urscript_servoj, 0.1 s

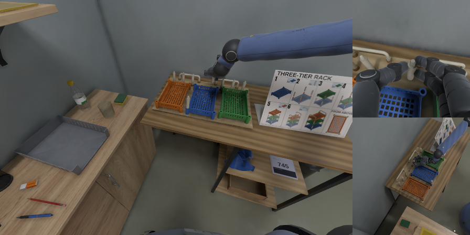R joints 108 43 -119 106 -50 -45 -114, 971 -295 148, 80 -16 -58, -20 -98 0, 11, tips 0 -17 176, 15 16 177, -15 16 178. Torso joints 651. Base. Camera 137 -10 628, 69 -3 -72, -5 -100 0
servoj([1.8815, 0.7500, -2.0856, 1.8567, -0.8784, -0.7782, -1.9916])
rq_move(237)
set_thumb([0.000, -0.017, 0.176])
set_index([0.015, 0.016, 0.177])
set_middle([-0.015, 0.016, 0.178])
set_torso([0.651])
set_base([0.000, 0.000, 0.0000])

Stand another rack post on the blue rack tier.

servoj([1.9152, 0.7478, -2.0754, 1.9663, -1.0440, -0.8094, -1.8130])
rq_move(255)
set_thumb([0.000, -0.009, 0.173])
set_index([0.015, 0.011, 0.175])
set_middle([-0.015, 0.010, 0.176])
set_torso([0.652])
set_base([0.000, 0.000, -0.0001])
